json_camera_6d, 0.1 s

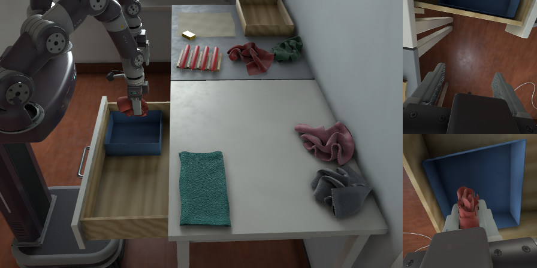R -238 -97 1397, -3 73 68, 5 68 -73, 28. L -258 -288 1463, -4 74 67, -100 -1 -5, 80. Base. Camera 1015, 2 -74 -67
{"right": {"position": [-0.238, -0.097, 1.397], "rotation": [0.999, -0.010, 0.054, 0.046, 0.682, -0.730], "gripper": 0.028}, "left": {"position": [-0.258, -0.288, 1.463], "rotation": [0.032, 0.668, -0.744, -0.999, -0.007, -0.049], "gripper": 0.080}, "base": [0.000, 0.000, 0.000]}

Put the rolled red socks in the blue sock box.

{"right": {"position": [-0.239, -0.089, 1.411], "rotation": [0.999, -0.012, 0.052, 0.046, 0.701, -0.712], "gripper": 0.027}, "left": {"position": [-0.258, -0.288, 1.463], "rotation": [0.032, 0.668, -0.744, -0.999, -0.007, -0.049], "gripper": 0.080}, "base": [0.000, 0.000, 0.000]}
